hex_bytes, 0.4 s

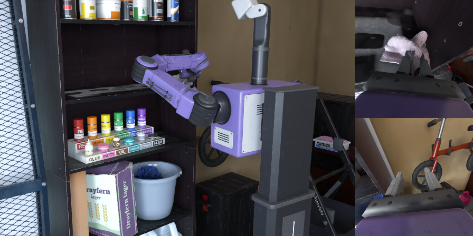R 268 468 1961, -38 0 92, 92 0 38, 55. L 29 246 1946, -33 53 78, 92 0 39, 22. Base. Camera 1422, 0 22 98, 100 0 0

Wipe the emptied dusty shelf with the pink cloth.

8008008008008008006A37E78817DF7FA7EF7FFDD3802800808
